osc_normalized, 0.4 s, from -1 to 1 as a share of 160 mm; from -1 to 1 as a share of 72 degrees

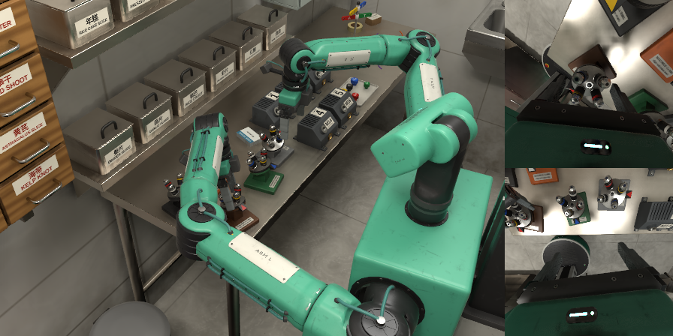R 461 -362 221, 0 0 -100, 0 -100 0, 110. L 551 -158 81, -33 13 -94, 34 -91 -25, 88. Camera 43 811 1134, 32 -69 -66, -91 -42 0

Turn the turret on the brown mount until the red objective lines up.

[0.000, 0.000, 0.000, 0.000, 0.000, 0.000, -1.00, -0.013, 0.010, -0.049, 0.000, 0.000, 0.000, -0.60]
